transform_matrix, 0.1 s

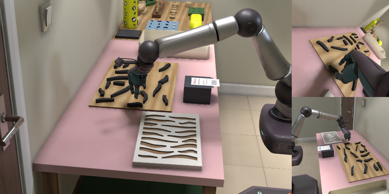R 656 52 67, 0 0 -100, 45 -89 0, 14, tips 15 26 124, 15 67 125, 6 44 74, -10 40 66, -21 39 59. Base. Camera 428 1575 774, 11 -90 -42, -99 -13 2
matrix: 0.893 0.450 0.000 0.656 0.450 -0.893 0.002 0.052 0.002 -0.002 -1.000 0.067; gripper: 0.014; thumb: 0.015 0.026 0.124; index: 0.015 0.067 0.125; middle: 0.006 0.044 0.074; ring: -0.010 0.040 0.066; little: -0.021 0.039 0.059
base: 0.000 0.000 0.000

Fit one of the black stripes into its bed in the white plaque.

matrix: 0.893 0.450 0.000 0.656 0.450 -0.893 0.002 0.050 0.001 -0.002 -1.000 0.059; index: 0.015 0.068 0.125
